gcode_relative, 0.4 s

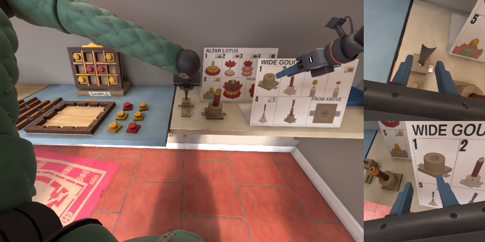R 658 -288 242, 64 34 -69, 47 -88 0, 44. L 705 90 136, 69 10 -72, 14 -99 0, 42. Base. Camera 141 12 411, 74 13 -66, 18 -98 0

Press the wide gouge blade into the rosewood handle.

T1 G91 G1 X0.6 Y0.2 Z-0.3
T2 G91 G1 X21.0 Y3.8 Z-21.9 A0.4 B0.3 C0.1 S41.6
